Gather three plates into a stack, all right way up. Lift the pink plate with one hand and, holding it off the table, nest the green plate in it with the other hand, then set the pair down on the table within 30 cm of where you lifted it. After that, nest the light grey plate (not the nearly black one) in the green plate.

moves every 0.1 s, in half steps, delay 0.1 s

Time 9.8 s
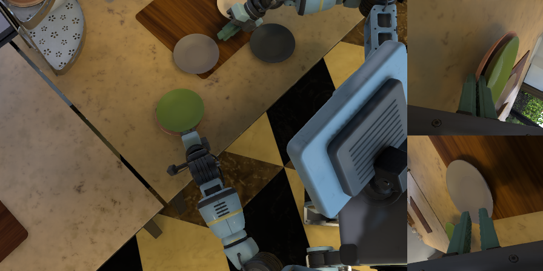C571 R508815448432570477567571521013e622773453 L480826370474563573476422558002e531798262

R493528498
hold
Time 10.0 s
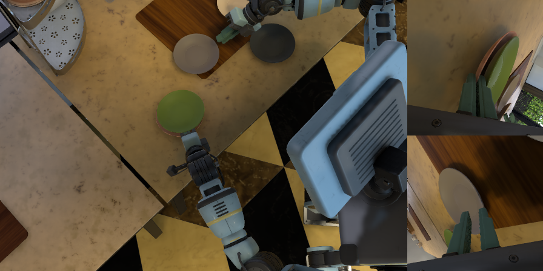C571 R507820448432570481568571520013e621773453 L480828370475563573475423558002e531799262

hold
hold
L500500500
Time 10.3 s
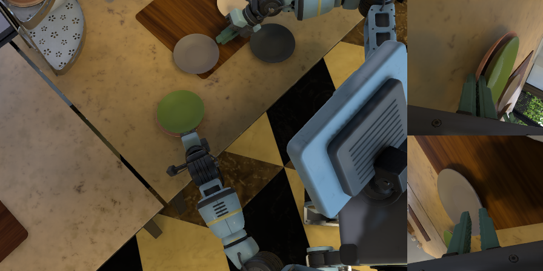C571 R507820448432570481568571520013e621773453 L480828370475563573476423558002e531799263

R499502499500500500509 L501500499500500500511
R497510491499502499500 L503496494
R496520484 L504494487
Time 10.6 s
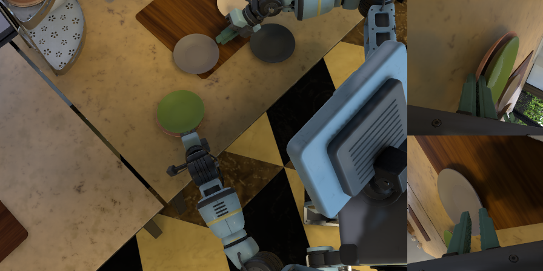C571 R507820448432570481568571520018e621773453 L480828370475563573475423559002e531799262

R490524487 L505488482
R485526493 L507482476
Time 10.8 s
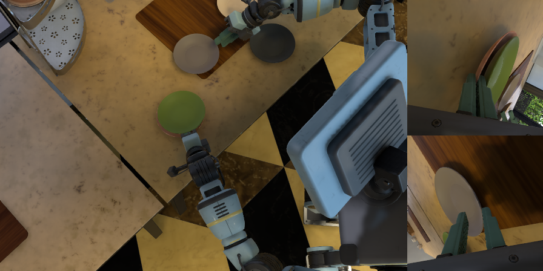C571 R506823446432571481568571519022e620773453 L480828369475564573476423559002e531799261

R482520495 L512470469
R483512494 L513466462
